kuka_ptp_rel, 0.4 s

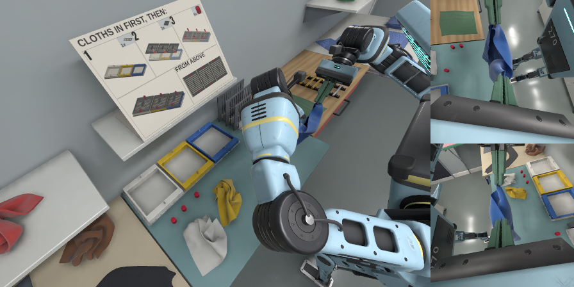R joints 120 35 -63 108 114 -72 -12, 428 -12 384, -1 71 -70, 100 1 0, 3. L joints 143 43 -96 95 143 -84 -57, 439 124 372, -25 -52 -82, -92 39 3, 2. Torso joints 429. Base. Camera 280 601 821, 50 -41 -76, -71 -69 -9

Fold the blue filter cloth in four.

R: PTP_REL {A1 2.53, A2 2.53, A3 -2.02, A4 3.49, A5 0.89, A6 -3.72, A7 1.72}
R: GRIP(3.1)
L: PTP_REL {A1 4.08, A2 6.37, A3 -1.33, A4 10.74, A5 -4.71, A6 4.82, A7 13.51}
L: GRIP(0.0)
SET_torso({t1 -0.8})
